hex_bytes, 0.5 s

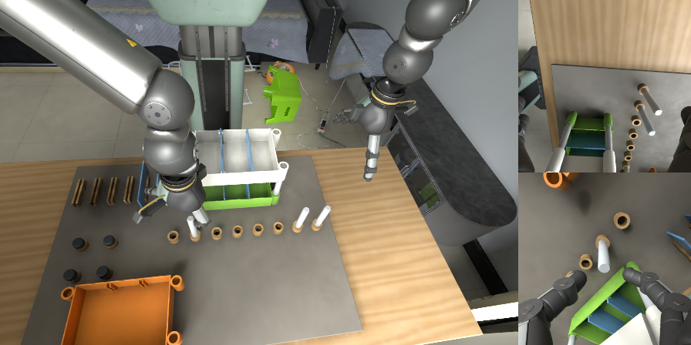R -109 542 252, -3 100 2, -78 -4 62, 38, tips 0 -29 145, 23 102 129, 0 27 147, -23 102 129. L 280 473 417, 0 100 0, 12 0 -99, 126, tips 0 89 136, 23 -88 138, 0 -88 138, -23 -88 138. Base. Camera 1458, 7 82 56, 100 -9 0

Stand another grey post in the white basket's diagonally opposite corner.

7EE7FA8E17F77FF7FDC648008437FB8008008008007B2801800800800800800800800800800000800800800800800800800800800800800800800800800
